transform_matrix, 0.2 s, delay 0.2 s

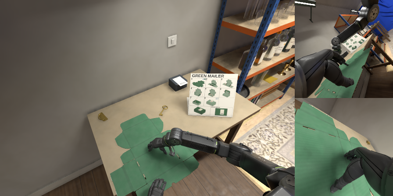R 560 -34 792, 2 1 -100, 68 73 2, 81, tips 12 -11 103, 18 89 104, 3 89 104, -11 90 102, -24 88 86. L 359 59 838, 38 -51 -77, -48 60 -64, 53, tips 13 -7 105, 17 -72 105, 3 -74 105, -10 -73 102, -23 -74 92. Base. Camera 145 184 1672, 67 -30 -68, -47 -88 -8
right matrix: -0.733 0.680 0.020 0.560 0.680 0.733 0.015 -0.034 -0.005 0.025 -1.000 0.792; gripper: 0.081; thumb: 0.012 -0.011 0.103; index: 0.018 0.089 0.104; middle: 0.003 0.089 0.104; ring: -0.011 0.090 0.102; little: -0.024 0.088 0.086
left matrix: -0.788 -0.482 0.383 0.359 -0.615 0.602 -0.509 0.059 0.015 -0.637 -0.771 0.838; gripper: 0.053; thumb: 0.013 -0.007 0.105; index: 0.017 -0.072 0.105; middle: 0.003 -0.074 0.105; ring: -0.010 -0.073 0.102; little: -0.023 -0.074 0.092
base: 0.000 0.000 0.000

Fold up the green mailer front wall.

right matrix: -0.732 0.682 -0.001 0.560 0.682 0.732 0.001 -0.035 0.002 0.000 -1.000 0.783; thumb: 0.013 -0.010 0.103; middle: 0.004 0.091 0.106
left matrix: -0.819 -0.429 0.381 0.368 -0.574 0.606 -0.551 0.038 0.005 -0.670 -0.742 0.792; gripper: 0.052; thumb: 0.013 -0.007 0.104; index: 0.018 -0.071 0.105; middle: 0.003 -0.072 0.105; ring: -0.010 -0.072 0.102; little: -0.024 -0.074 0.092
